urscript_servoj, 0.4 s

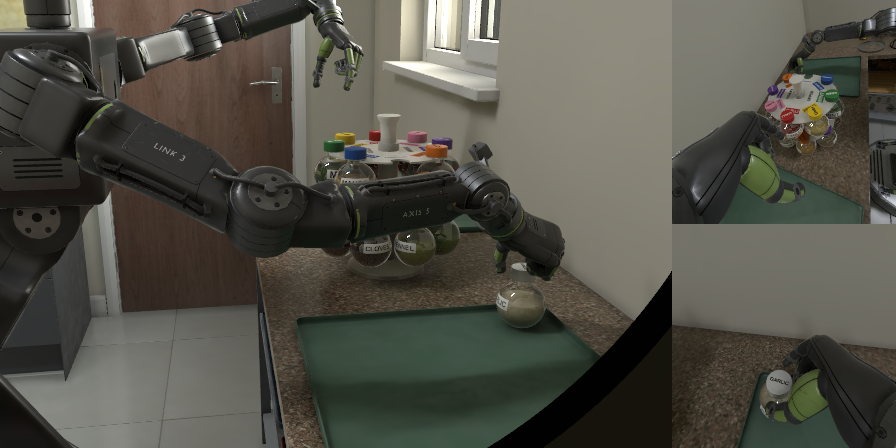R joints 62 21 -44 45 62 -46 28, 730 -167 105, 10 56 -83, 98 -17 0, 37, tips 15 11 125, 15 83 126, 7 43 74, -10 40 66, -22 39 60. L joints 104 57 -85 53 127 -95 -39, 513 379 340, -26 -22 -94, -64 77 0, 48, tips 15 -4 124, 15 -89 126, 7 -43 74, -10 -40 66, -22 -39 59. Torso joints 448. Base. Camera 264 -1141 489, 16 94 -29, 99 -17 0
servoj([1.0771, 0.3625, -0.7691, 0.7906, 1.0889, -0.8025, 0.4936]) # right
rq_move(156) # right
set_thumb([0.015, 0.011, 0.125]) # right
set_index([0.015, 0.083, 0.126]) # right
set_middle([0.007, 0.043, 0.074]) # right
set_ring([-0.010, 0.040, 0.066]) # right
set_little([-0.022, 0.039, 0.060]) # right
servoj([1.8114, 0.9865, -1.4909, 0.9318, 2.2145, -1.6633, -0.6800]) # left
rq_move(129) # left
set_thumb([0.015, -0.004, 0.124]) # left
set_index([0.015, -0.089, 0.126]) # left
set_middle([0.007, -0.043, 0.074]) # left
set_ring([-0.010, -0.040, 0.066]) # left
set_little([-0.022, -0.039, 0.059]) # left
set_torso([0.448])
set_base([0.000, 0.000, 0.0000])

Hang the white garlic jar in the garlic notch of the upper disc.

servoj([1.0741, 0.3595, -0.7668, 0.7836, 1.0905, -0.7972, 0.4865]) # right
rq_move(237) # right
set_thumb([0.015, 0.027, 0.125]) # right
set_index([0.015, 0.063, 0.126]) # right
set_thumb([0.016, -0.003, 0.124]) # left
set_index([0.015, -0.090, 0.125]) # left
set_little([-0.021, -0.039, 0.059]) # left
set_base([0.000, 0.000, -0.0002])
